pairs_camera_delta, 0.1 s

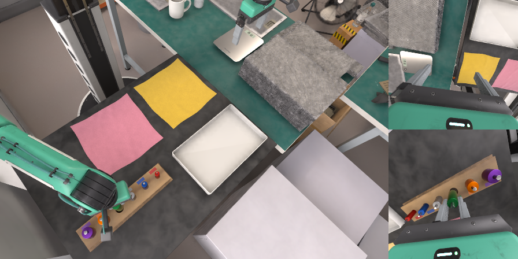R -236 222 694, -8 43 90, -90 35 -25, 24. L 175 -318 750, -9 42 90, -73 59 -35, 110. Base. Camera 819, 9 -42 -90

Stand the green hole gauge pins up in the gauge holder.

R: position x=-2 y=+3 z=+1 grip=-24 | L: position x=+0 y=+0 z=+0 rotation rx=-0.1 ry=+0.0 rz=+0.0 | base forward=+0 left=+0 turn_left=+0.0
